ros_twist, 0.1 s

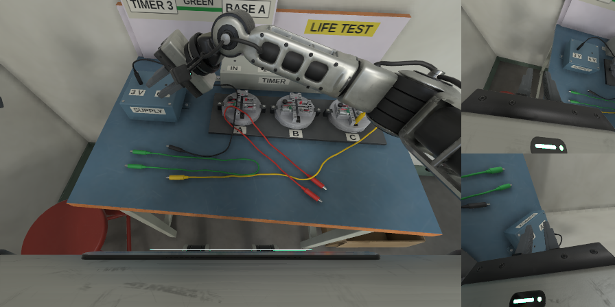R 455 161 137, 6 80 -60, 16 59 79, 22. L 352 420 199, 75 0 -67, -4 -100 -4, 22. Base. Head 0 60. Camera 106 0 452, 50 0 -87, 0 -100 0

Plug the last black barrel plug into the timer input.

right_twist: {linear: {x: -0.072, y: -0.068, z: -0.021}, angular: {x: 0.00, y: 1.37, z: -0.64}}
right_gripper: {position: 0.022}
left_twist: {linear: {x: 0.000, y: 0.000, z: 0.000}, angular: {x: 0.00, y: 0.00, z: 0.00}}
left_gripper: {position: 0.022}
cmd_vel: {linear: {x: 0.000, y: 0.000}, angular: {z: 0.00}}
head: {pan: 0.00, tilt: 0.00}
